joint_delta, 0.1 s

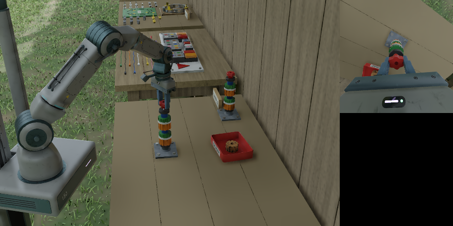R joints -37 41 29 86 -22 58 -160, 382 477 238, 0 1 -100, -78 62 1, 37. Torso joints 593. Base. Camera 787 -1047 1006, -21 86 -46, 97 23 -3

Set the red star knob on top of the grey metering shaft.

R491498486499510496551490 B500500500
